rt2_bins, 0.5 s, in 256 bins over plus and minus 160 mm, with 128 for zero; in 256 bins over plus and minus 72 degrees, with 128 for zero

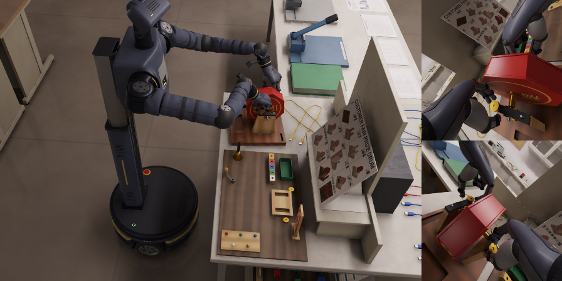R 568 102 177, 1 0 -100, 93 37 1, 11, tips 13 34 123, 23 53 123, 7 65 125, -10 43 56, -22 42 51. L 616 255 178, 0 -1 -100, -77 64 0, 32, tips 15 -23 124, 24 -70 125, 6 -70 125, -10 -41 65, -22 -39 59. Base. Camera 425 -1412 1535, -4 69 -73, 100 8 2

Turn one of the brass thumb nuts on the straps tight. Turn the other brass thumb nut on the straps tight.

0 128 128 128 128 128 128 255 127 130 128 127 124 127 129 129 129 128 128 128 128 128 128 128 128 128 128 128 128 171 128 128 128 128 128 128 128 128 128 128 128 128 128 128 128 128 128 128
